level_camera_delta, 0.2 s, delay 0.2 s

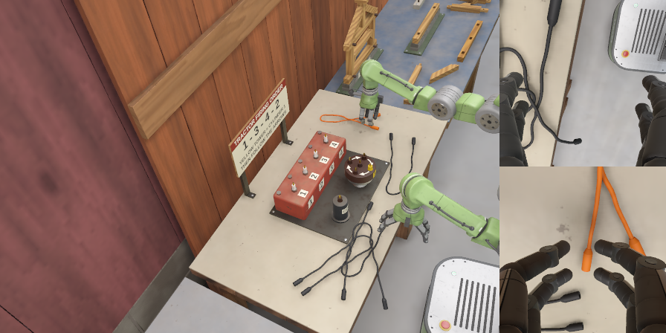R 285 1374 1477, 0 100 0, 47 0 88, 26, tips 19 -21 146, 18 21 146, -18 21 147, -18 -21 146. L 299 1359 901, -5 99 11, 94 8 -34, 126, tips 18 74 147, 18 -74 147, -18 -74 147, -18 74 147. Base. Camera 1423, -12 73 68, 99 16 0

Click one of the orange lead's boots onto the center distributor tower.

R501495500500514500501t500499500i500500500m500500500r500500500 L500500500 B500500500
